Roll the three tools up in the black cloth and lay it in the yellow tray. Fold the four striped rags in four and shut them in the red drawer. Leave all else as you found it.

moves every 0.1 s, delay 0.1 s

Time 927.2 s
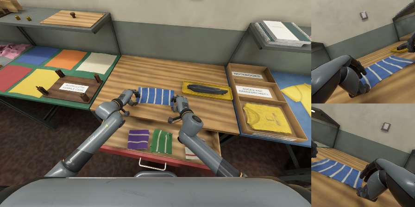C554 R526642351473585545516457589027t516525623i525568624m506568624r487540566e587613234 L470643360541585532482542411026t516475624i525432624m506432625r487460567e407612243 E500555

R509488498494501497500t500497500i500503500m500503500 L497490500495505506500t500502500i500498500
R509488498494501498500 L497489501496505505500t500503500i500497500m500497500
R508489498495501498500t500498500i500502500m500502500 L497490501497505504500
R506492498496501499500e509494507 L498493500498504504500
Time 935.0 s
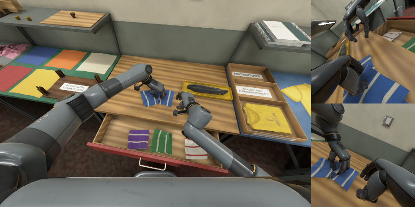C554 R532635349478591534516469594034t516521623i526572624m506572624r487540566e595609240 L502651372503600500401503511010t518461619i525435623m506434622r487459563e431582306 E500555

Lt500504502i500501501m500500501r500500497
Lt499506502i500500501m500499501r500500497
Lt499505502m500499501r500499498
Lt499504502
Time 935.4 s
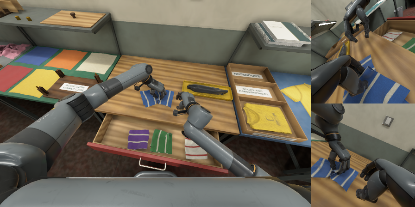C554 R532635349478591534516469594034t516521623i526572624m506572624r487540566e595609240 L503651372503600499401503511013t517465621i525436624m506435623r487459559e432582306 E500555

Li500499501r500499501
Lt500503501m500499501r500500502
L499503500500500500500t500505501i500498501r500501503
L499503500500500499500t500506501i500497500r500501505
Lt500507501r500500506
L498504500499500499500t500504501i500499500m500501500r500500505
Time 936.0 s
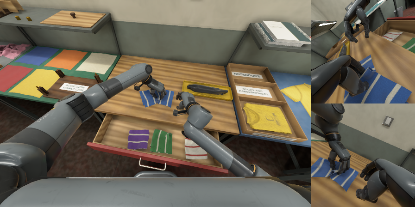C554 R532635349478591534516469594034t516521623i526572624m506572624r487540566e595609240 L503651372504600500401504511017t517468622i525435624m506434624r487459562e432582306 E500555

Li500499500m500499500
L498504500500500499500t500497500i500502500m500502499r500501500
Lt501491498i500505499m500505498r500500497
L499504500499499499500t501485495i499508498m500508497
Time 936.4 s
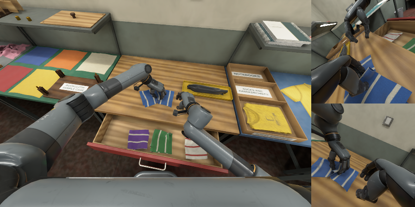C554 R532635349478591534516469594034t516521623i526572624m506572624r487540566e595609240 L502651372505600500401505511015t517467622i525435624m506435624r487460566e431582305 E500555

Lt501486495i499508498m500507498r500500497
L500502499500500499500t501491497m500505499r500500497
L499502499r500500497
Lt501493498i500505499m500504499r500500497
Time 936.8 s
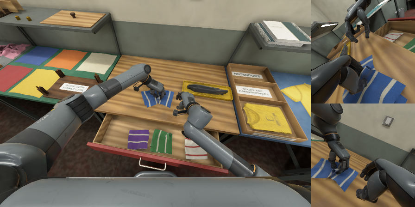C554 R532635349478591534516469594034t516521623i526572624m506572624r487540566e595609240 L502651371506600499401506510001t517458620i525440623m506440622r487460563e431583305 E500555

Lt501492498i500506499m500505499r500500497
Li499507498
Lt502491497m500506498r500499498
Lt502490497i499508498r500499498
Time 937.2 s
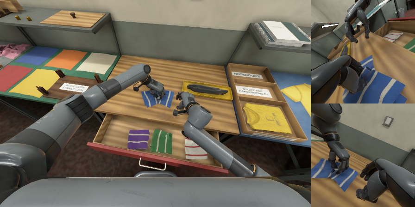C554 R532635349478591534516469594034t516521623i526572624m506572624r487540566e595609240 L502651372507600500401507510001t517457621i525440624m506441623r487459559e431583305 E500555

Lm500506498
Lt502490496r500499499
Lt502489496i499509497m500507497
Lr500499499
hold
Lm500508497
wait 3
L500502499
L500501499
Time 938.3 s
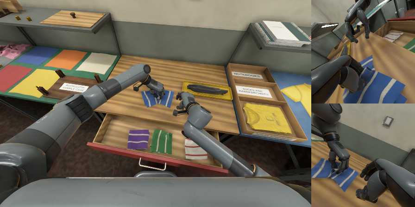C554 R532635349478591534516469594034t516521623i526572624m506572624r487540566e595609240 L502651372507600500401507510000t517457621i525440624m506441624r486457556e431583305 E500555

L500498500
L500496500e497496502
L500494500t502488495e496495502
L500492499i499509497
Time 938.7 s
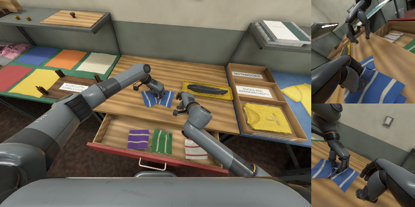C554 R532635349478591534516469594034t516521623i526572624m506572624r487540566e595608240 L502650371507600499401507510000t517458621i525441624m506442624r486457556e430582305 E500555

L500492500
L500493500
L500493500
L500493500
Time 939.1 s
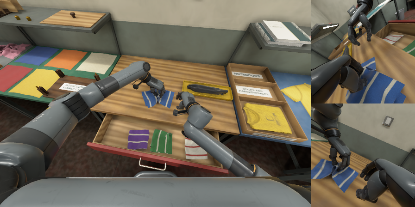C554 R532635349478591534516469594034t516521623i526572624m506572624r487540566e595609240 L502647371507600499401507510000t517458621i525441624m506442624r486457556e429581305 E500555

L500493500
R500500500 L500493500
L500495500
L500497500
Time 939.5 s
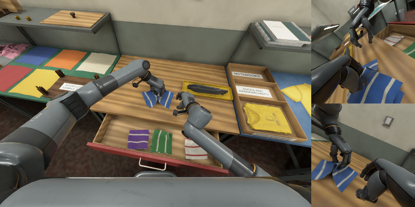C554 R532635349478591534516469594034t516521623i526572624m506572624r487540566e595609240 L502644371507600499401507510000t517458621i525441624m506442624r486457556e427580306 E500555

hold
hold
hold
L500497500
L500494500
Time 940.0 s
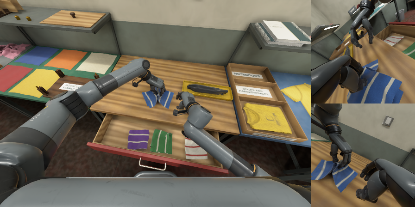C554 R532635349478591534516469594034t516521623i526572624m506572624r487540566e595609240 L502643371507600499401507510000t517458621i525441624m506442624r486457556e427580306 E500555

L500490500
L500487499
L499485499500501500500
L499484500500501501500
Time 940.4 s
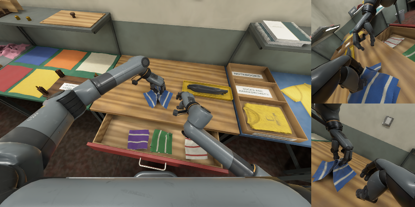C554 R532635349478591534516469594034t516521623i526572624m506572624r487540566e595609240 L502638371507600499401507511000t517458621i525441624m506442624r486457556e426579306 E500555

L500484500
L500484499
L499484499500501501500
L498483499
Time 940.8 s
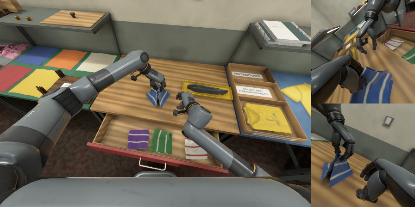C554 R532635349478591534516469594034t516521623i526572624m506572624r487540566e595609240 L502631371505600499401506511000t517458621i525441624m506442624r486457556e424576307 E500555

L498482498
L496482497499501501500
L493483495e490490500
L492485493
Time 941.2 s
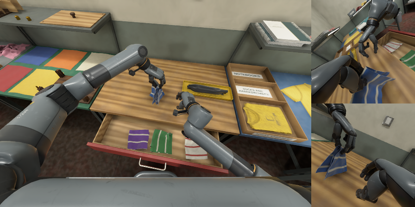C554 R532635349478591534516469594034t516521623i526572624m506572624r487540566e595609240 L500624370504600499401504513000t517458621i525441624m506442624r486457556e422573307 E500555

L489487491500501501500
L487488489
L485491488
L483495488500501500500
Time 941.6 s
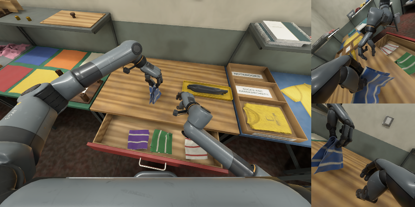C554 R532635349478591534516469594034t516521623i526572624m506572624r487540566e595609240 L495618366503600499401503514000t517458621i525441624m506442624r486457556e415571305 E500555

L481498487500501501500
L479500487
L478501487500501501500
L477500487
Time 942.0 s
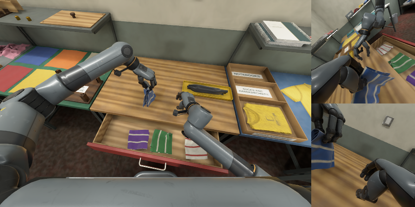C554 R532635349478591534516469594034t516521623i526572624m506572624r487540566e595609240 L487617360502600500401502515000t517458621i525441624m506442624r486457556e406571301 E500555

L476500487499501501500
L476500487499501501500
L476499487500501501500e480493485
L475500486
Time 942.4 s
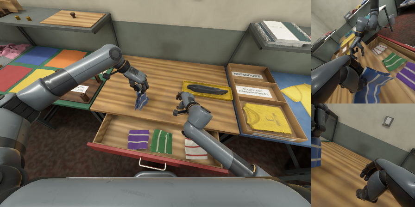C554 R532635349478591534516469594034t516521623i526572624m506572624r487540566e595609240 L476617355501600500401501516000t517458621i525441624m506442624r486457556e398570294 E500555

L475500486
L475500485499501501500
L475500485
L475500485
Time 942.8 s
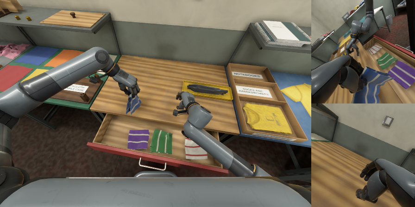C554 R532635349478591534516469594034t516521623i526572624m506572624r487540566e596609240 L465617348500600500401500517000t517458621i525441624m506442624r486457556e389567287 E500555

L476500485
L476500484
L476501483
L477502483
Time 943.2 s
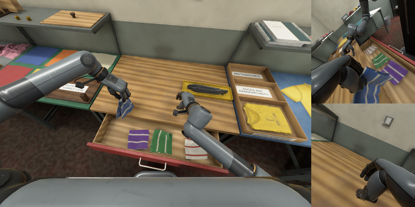C554 R532635349478591534516469594034t516521623i526572624m506572624r487540566e595609240 L454617341500600500401500517000t517458621i525441624m506442624r486457556e382564278 E500555

L477502483
L477503483e488483479
L477504482
L478504482
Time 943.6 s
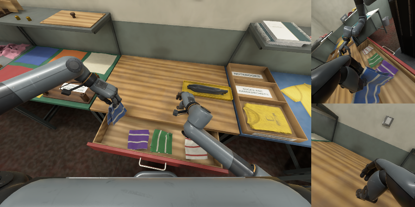C554 R532635349478591534516469594034t516521623i526572624m506572624r487540566e595609240 L444618334500600500401500517000t517458621i525441624m506442624r486457556e376558268 E500555

L479505483
L480506483
L481507484
L483509486
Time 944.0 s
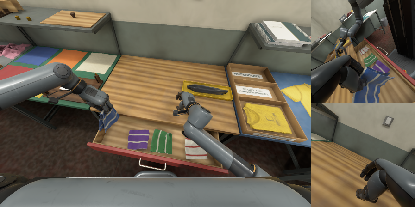C554 R532635349478591534516469594034t516521623i526572624m506572624r487540566e595609240 L435621326500600500401500517000t517458621i525441624m506442624r486457556e373551259 E500555

L487514488
L490517490
L492518492
L494518494
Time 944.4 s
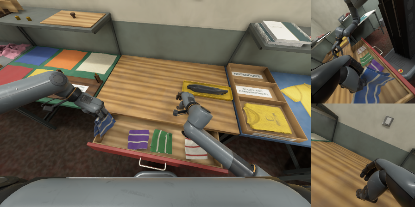C554 R532635349478591534516469594034t516521623i526572624m506572624r487540566e595609240 L429628321500600499401500517000t517458621i525441624m506442624r486457556e372548254 E500555

L496519495
L497519497
L498519498
L498518499
